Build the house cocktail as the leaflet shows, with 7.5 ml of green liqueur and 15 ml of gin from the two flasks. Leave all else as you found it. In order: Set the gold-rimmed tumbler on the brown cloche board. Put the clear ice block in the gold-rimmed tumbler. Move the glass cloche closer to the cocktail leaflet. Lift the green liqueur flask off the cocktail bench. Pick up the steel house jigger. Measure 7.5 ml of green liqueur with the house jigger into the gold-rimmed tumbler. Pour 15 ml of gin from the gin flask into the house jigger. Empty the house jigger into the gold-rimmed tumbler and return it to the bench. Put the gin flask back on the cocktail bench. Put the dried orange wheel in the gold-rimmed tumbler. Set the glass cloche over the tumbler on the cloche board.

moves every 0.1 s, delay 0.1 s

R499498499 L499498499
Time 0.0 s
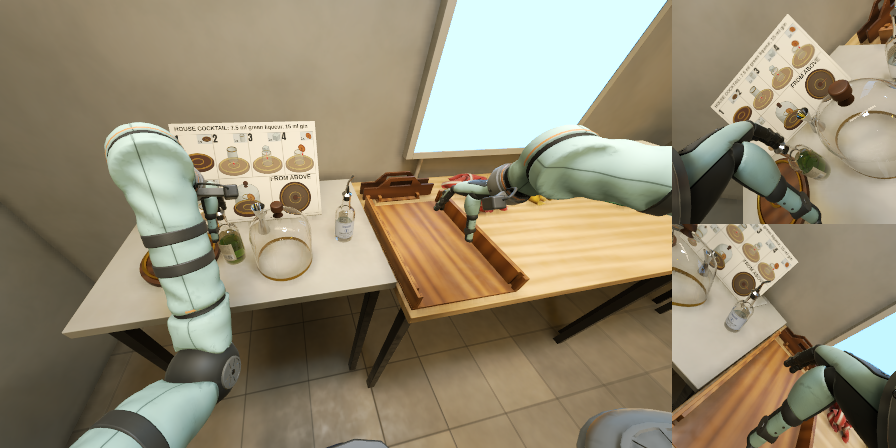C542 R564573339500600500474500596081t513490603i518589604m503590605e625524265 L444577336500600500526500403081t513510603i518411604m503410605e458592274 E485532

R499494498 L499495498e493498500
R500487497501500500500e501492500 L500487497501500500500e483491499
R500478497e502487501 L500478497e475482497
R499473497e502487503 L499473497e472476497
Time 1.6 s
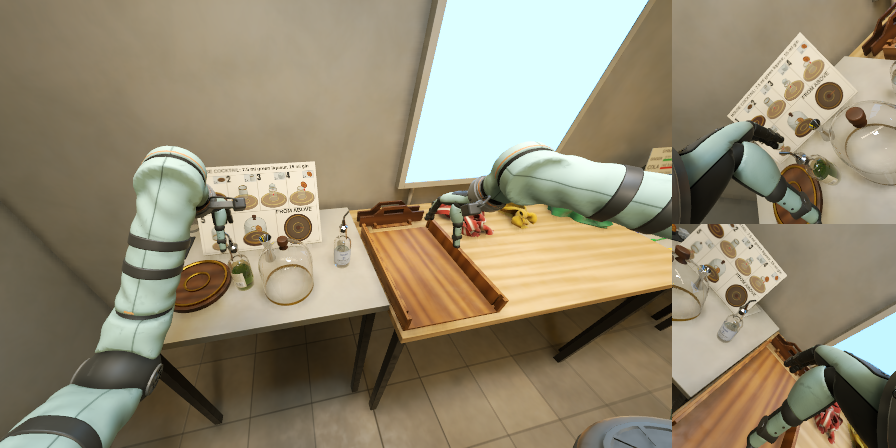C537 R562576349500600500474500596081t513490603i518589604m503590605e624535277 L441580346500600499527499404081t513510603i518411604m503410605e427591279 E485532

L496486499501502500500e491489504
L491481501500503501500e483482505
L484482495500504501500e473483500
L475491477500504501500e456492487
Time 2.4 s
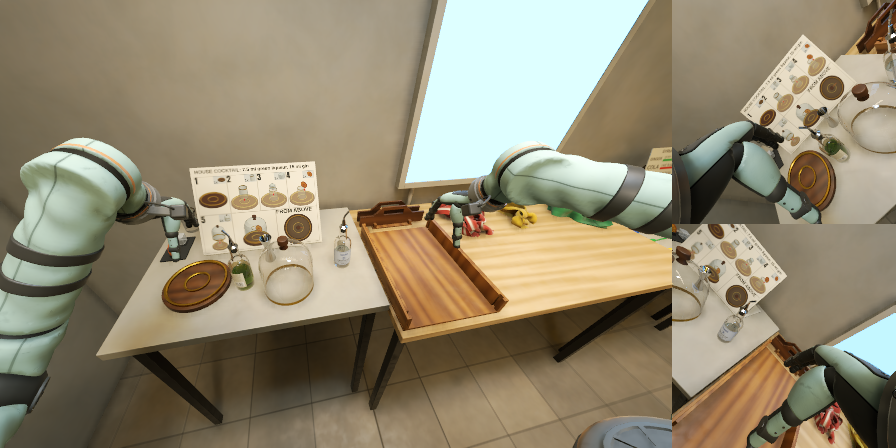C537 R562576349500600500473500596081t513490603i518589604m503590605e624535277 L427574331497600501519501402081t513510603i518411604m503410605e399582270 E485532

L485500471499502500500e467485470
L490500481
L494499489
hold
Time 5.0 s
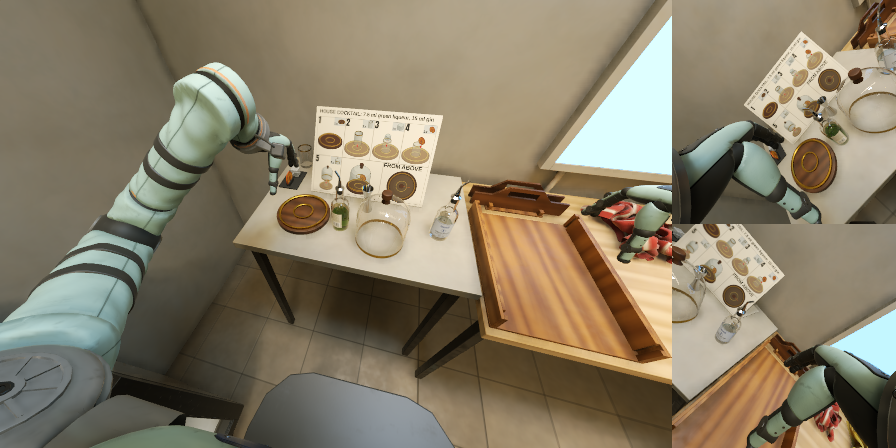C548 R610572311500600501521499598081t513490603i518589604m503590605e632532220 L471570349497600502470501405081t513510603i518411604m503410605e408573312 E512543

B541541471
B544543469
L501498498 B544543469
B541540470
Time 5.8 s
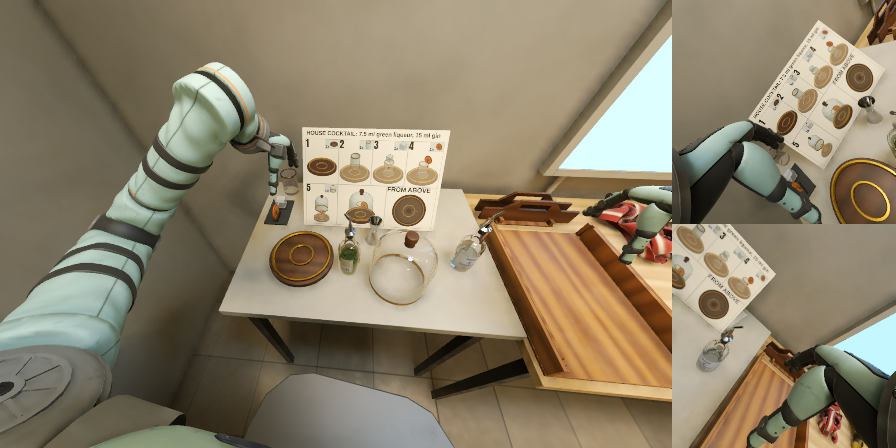C548 R611572309500600500521500598081t513490603i518589604m503590605e633530216 L472571348498600501470500405081t513510603i518411604m503410605e410572309 E513543

hold
hold
hold
hold
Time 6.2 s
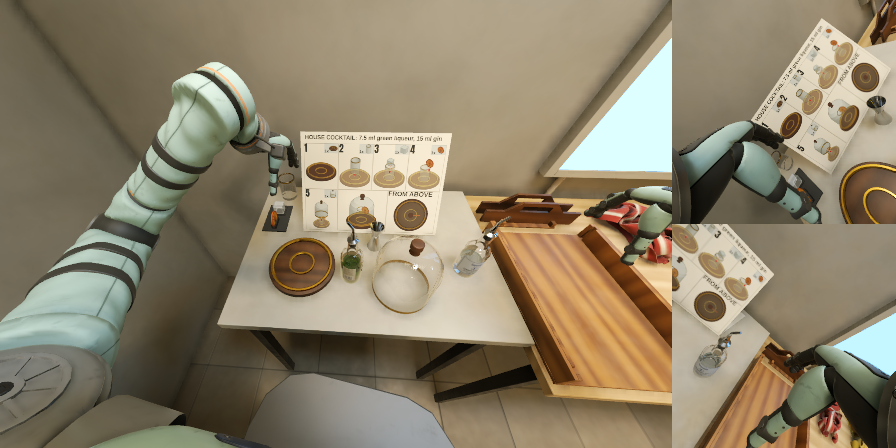C548 R611572309500600500521500598081t513490603i518589604m503590605e633530215 L472570347498600501470501405081t513510603i518411604m503410605e409571308 E513543

hold
hold
hold
hold
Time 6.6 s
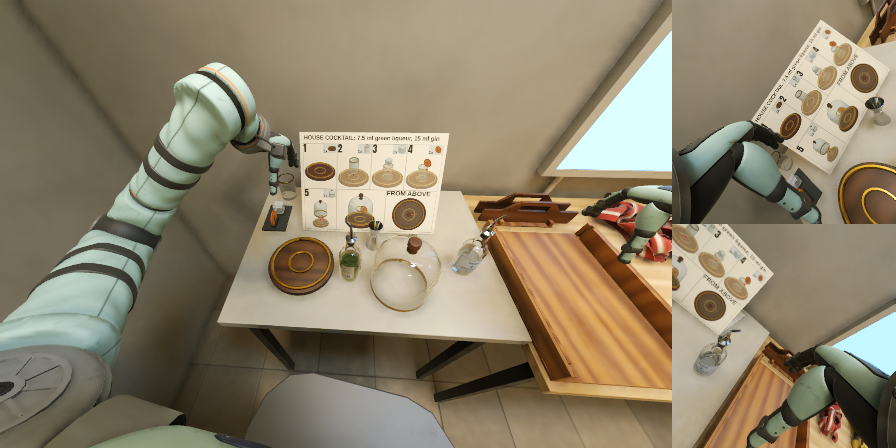C548 R611572310500600500521500598081t513490603i518589604m503590605e633531217 L472570348498600501470500404081t513510603i518411604m503410605e409572309 E513543

R500498497500500500500
hold
hold
L498499502500498499500
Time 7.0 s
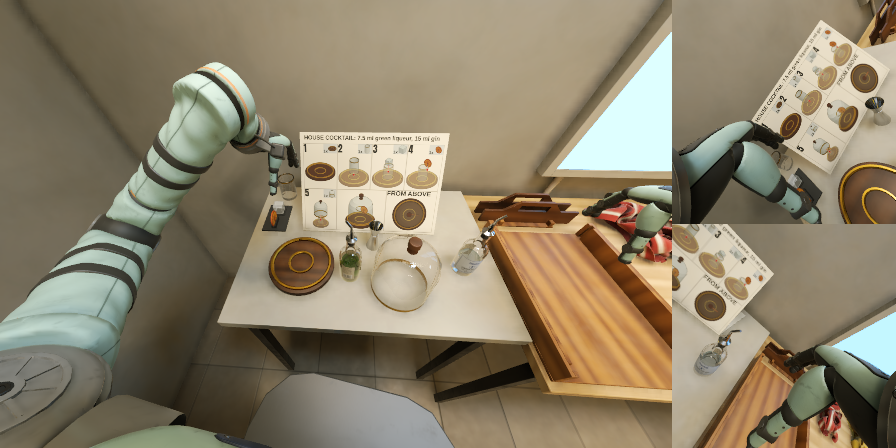C548 R611572310500600500521500598081t513490603i518589604m503590605e633531218 L472570348498600501470501405081t513510603i518411604m503410605e409572309 E513543

L496499506500496497500t500498500i500501500m500501500
L492504513500494495500t500499500
L489511521500491494500t500498500i500501500m500502500
L485519528500489493500t500501500m500501500e511530492
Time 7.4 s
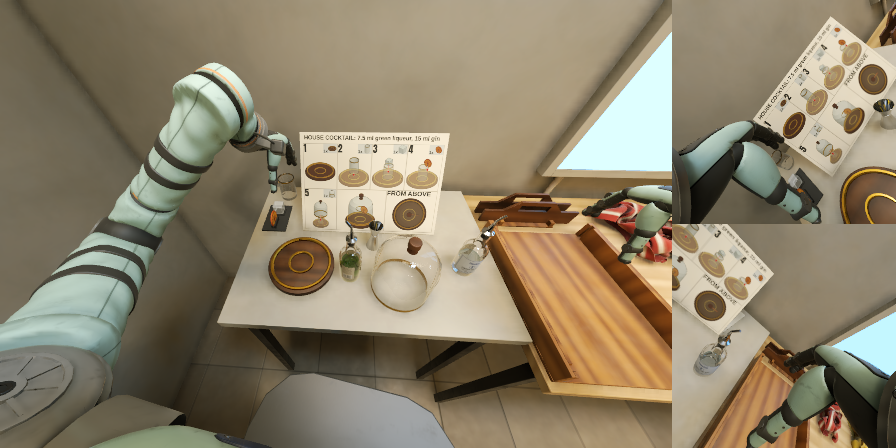C548 R611572310500600500521500598081t513490603i518589604m503590605e633531217 L470571352502600501476502403081t513509604i518412604m503411605e410574308 E513543

L483523534500489492500t500500501m500501500e514533491
L482524538500489493500e514526492
L481523539500489494500i500501501m500501500e512518495
L481521540500490494500
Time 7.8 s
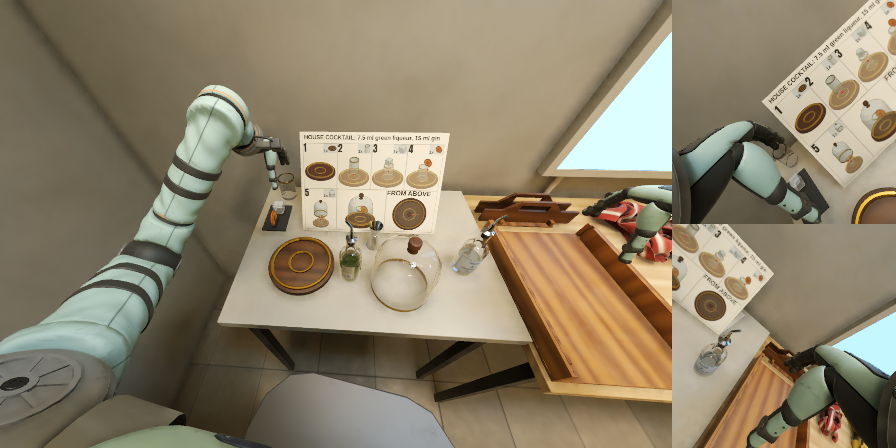C548 R611572310500600500521500598081t513490603i518589604m503590605e633531217 L463582369514599501494502400081t513509604i518412604m503412605e416588305 E513543

L482519541501491494500t500499500m500501500
L482517542501491495500
L482517543501492496500i500501500m500501500
L483517543501493496500
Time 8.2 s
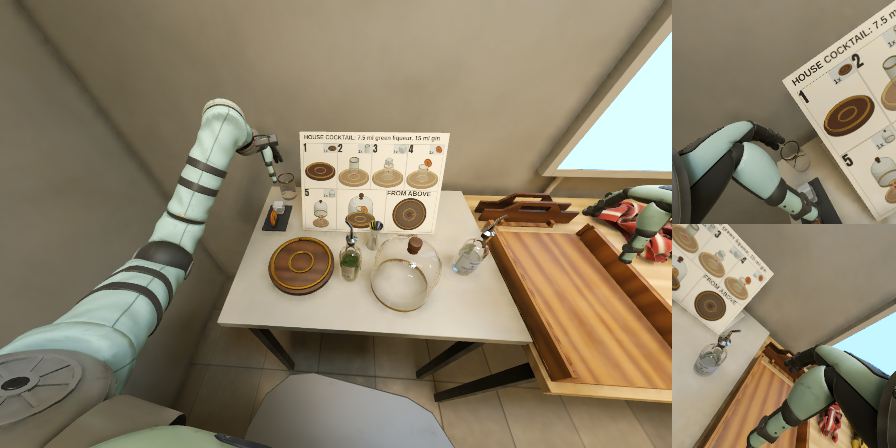C548 R611572310500600500521500598081t513490603i518589604m503590605e633531217 L455591387523597502508500400081t513508604i518413605m503413605e420587307 E513543

L483518542502493495500t500500501m500501500
L485521539502493495500
L489523535501493496500
L494524527501495498500
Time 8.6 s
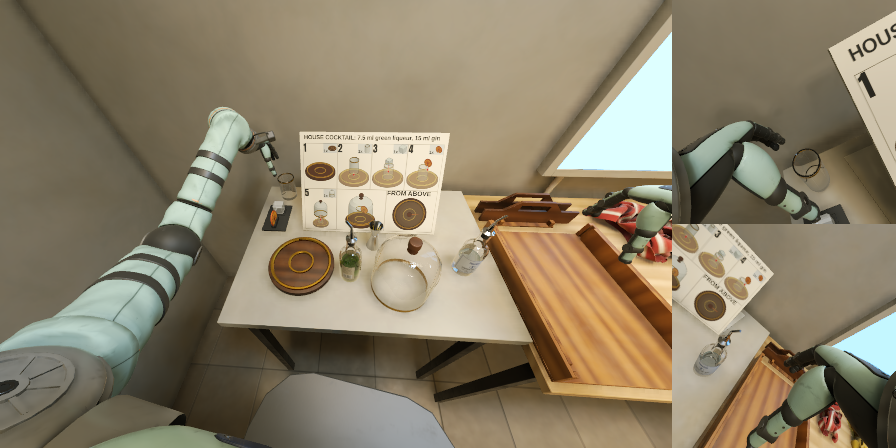C548 R611572310500600500521500598081t513490603i518589604m503590605e633531217 L449599403529596504516500401081t513508604i518414605m504414605e423582310 E513543

L498522517502497499500
L501516508
L502509502501499500500
L500503500
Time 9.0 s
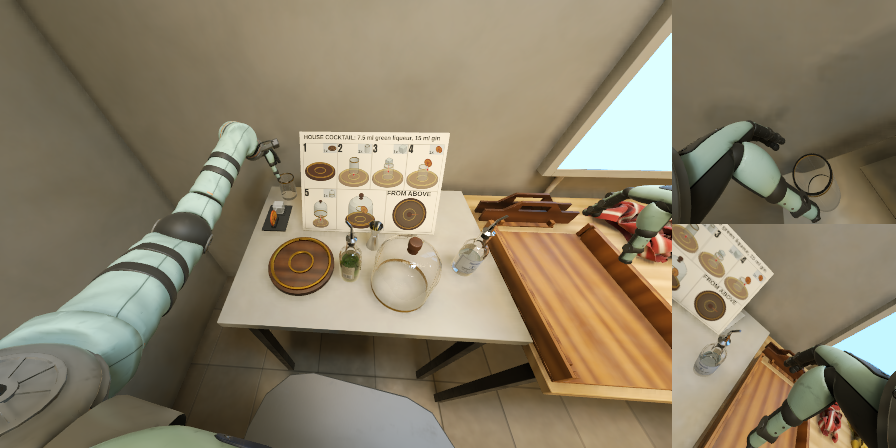C548 R611572310500600500521500598081t513490603i518589604m503590605e633531217 L448609412531595506521500402081t513507604i518414605m504414605e429579314 E513543

hold
hold
hold
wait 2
L499497497
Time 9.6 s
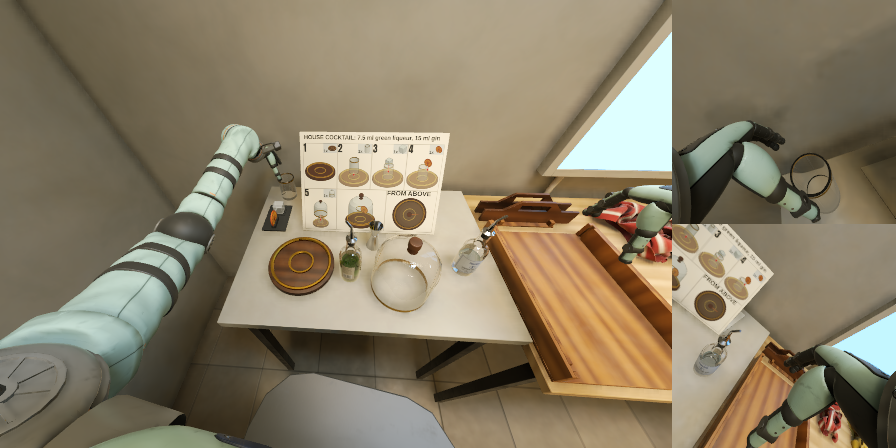C548 R611572310500600500521500598081t513490603i518589604m503590605e633531217 L448611413531595507522500402081t513507604i518414605m504414605e429579314 E513543

hold
hold
hold
L501501499
L502506500t500498500i500501500
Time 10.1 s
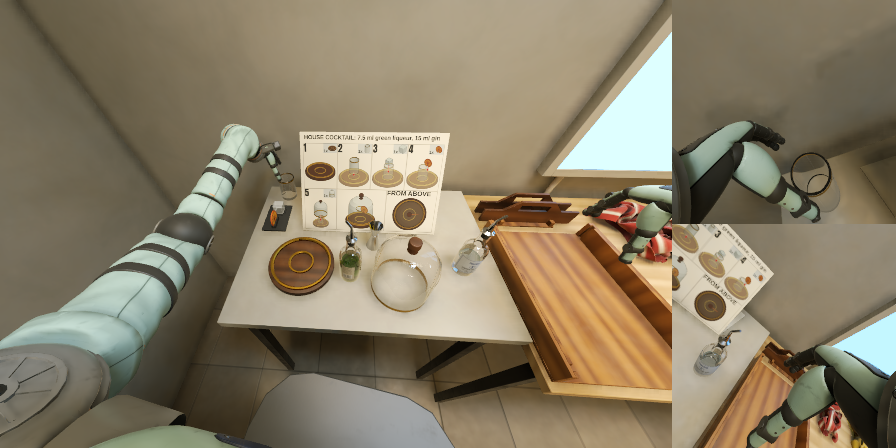C548 R611572310500600500521500598081t513490603i518589604m503590605e633531217 L448611412531595507522500402081t513507604i518414605m504414605e429579314 E513543

L504513500i500502500m500502500
L506518500t500496500i500504500m500503500
L507520500t500496501i500503501m500502500
L507519500t500490501i500507501m500503500
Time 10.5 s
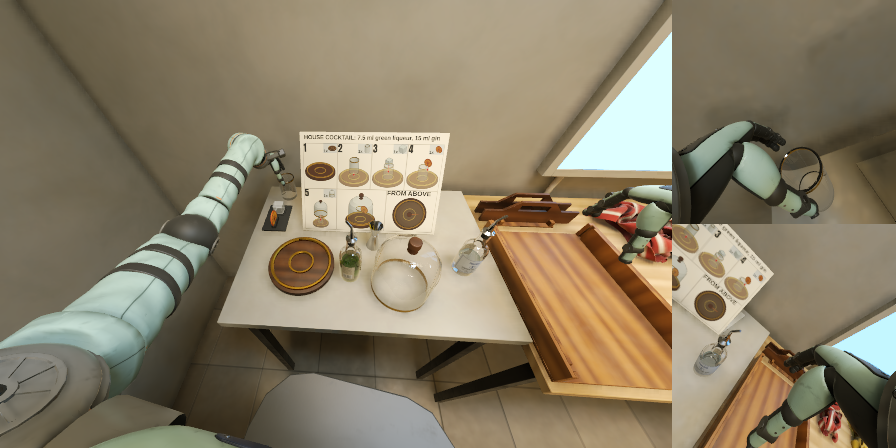C548 R611572310500600500521500598081t513490603i518589604m503590605e633531217 L451618413531595507522500402075t513504604i518417605m504416605e431580314 E513543

L505514500t500498500i500501500m500501500
L503508499t500493500i500505500m500503500
Lt499503499i500498499
hold
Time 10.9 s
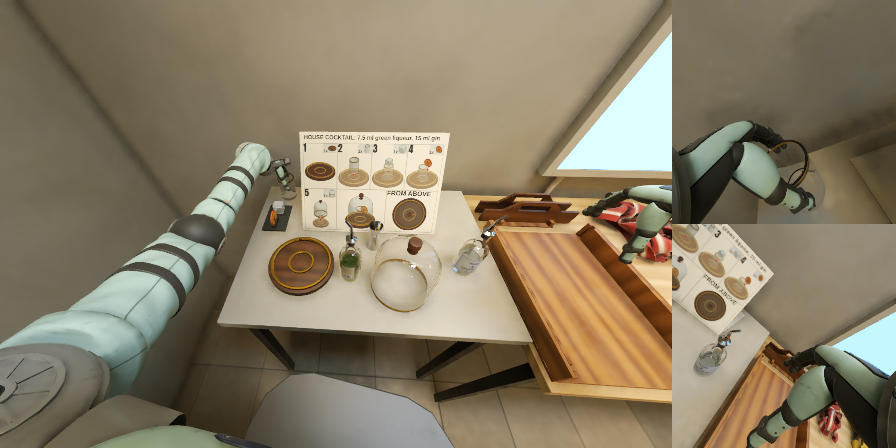C548 R611572310500600500521500598081t513490603i518589604m503590605e633531217 L453624413531595507522500402065t513498605i518422606m504418605e434580314 E513543

Lt500499500i500501500m500503500
Lt500495500i500505500m500505500
Lm500505500
Lt500496500i500505500m500505500
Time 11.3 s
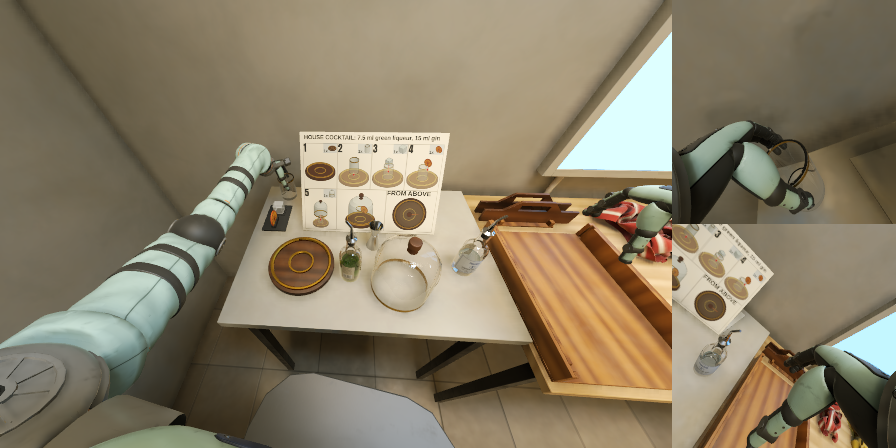C548 R611572310500600500521500598081t513490603i518589604m503590605e633531217 L453623413531595507522500402061t513497605i518424605m504423605e434580314 E513543

Lt500496500i500505500m500505500
Lt500501500i500505500m500505500
Lt500501500i500505500m500505500
Li500499500m500505500
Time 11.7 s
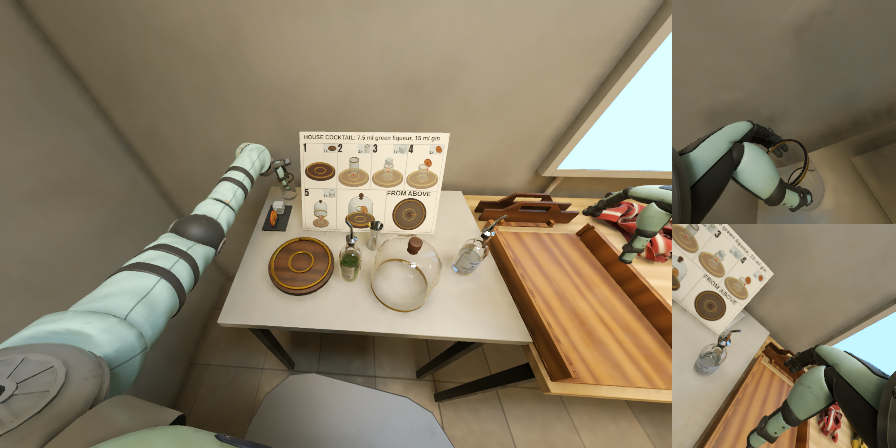C548 R611572310500600500521500598081t513490603i518589604m503590605e633531217 L453623413531595507522500402055t513496605i518428605m504428605e434580314 E513543

Lt500491500i500503500m500501500
Lt501482499i500508500m500502500
Lt501476497i500514498m500504499
Lt501479498i500513499m500506499
Lt501478497i499515498m500509498
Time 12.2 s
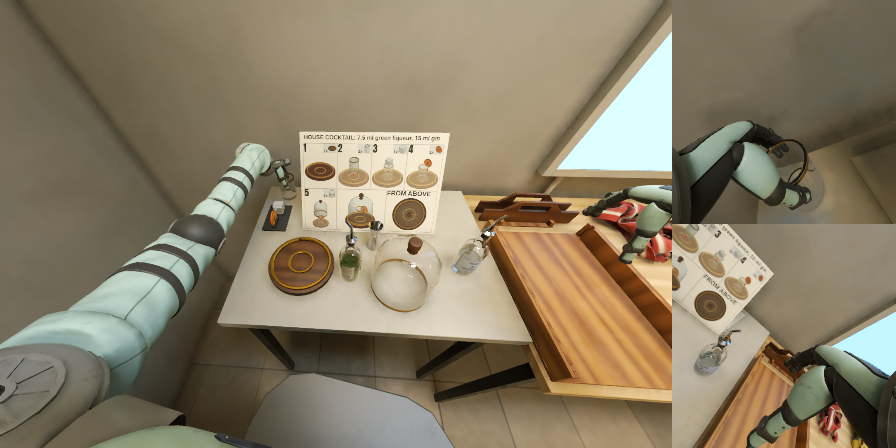C548 R611572310500600500521500598081t513490603i518589604m503590605e633531217 L453623413531595507522500402051t513493605i518430605m504429605e434580314 E513543

hold
hold
L499496498m500508499
L499491498
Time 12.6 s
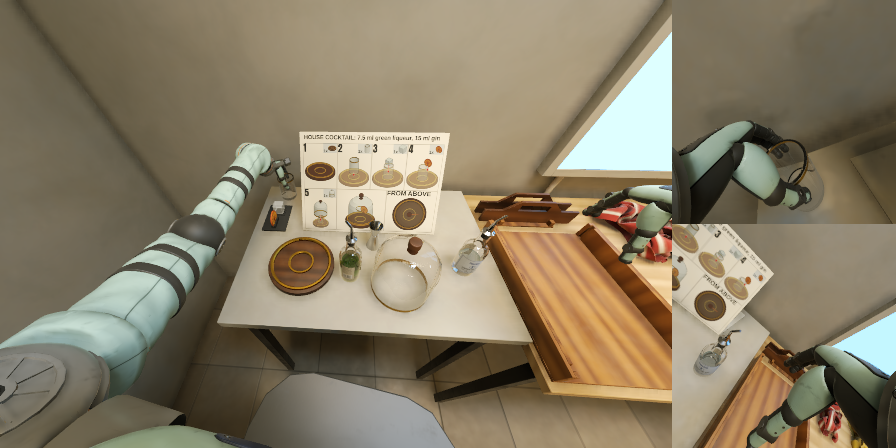C548 R611572310500600500521500598081t513490603i518589604m503590605e633531217 L453623413531595507522500402051t513493605i517430605m503429605e434580314 E513543

L499481498
L500470496
L501459489500502499500
L501454480500504499500
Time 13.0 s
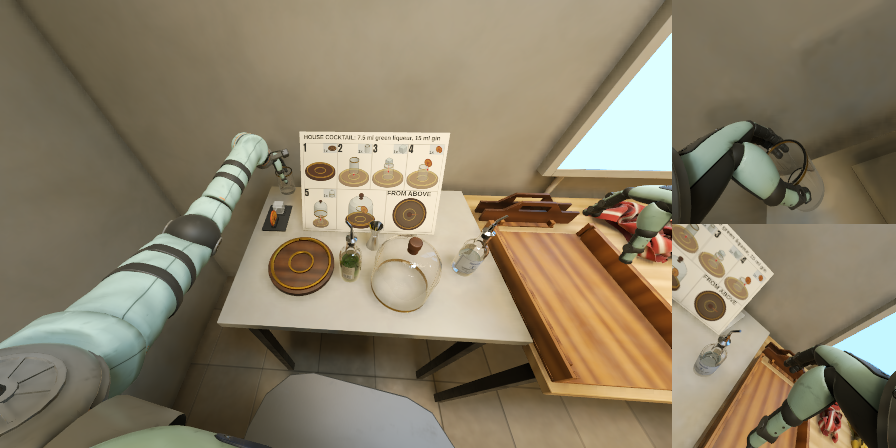C548 R611572310500600500521500598081t513490603i518589604m503590605e633531217 L453614412531595507521500402051t513493605i517430605m503429605e432580313 E513543

L501460467500506500500
L502472456500508500500
L502485450499510500500
L503496448499511500500e476523476
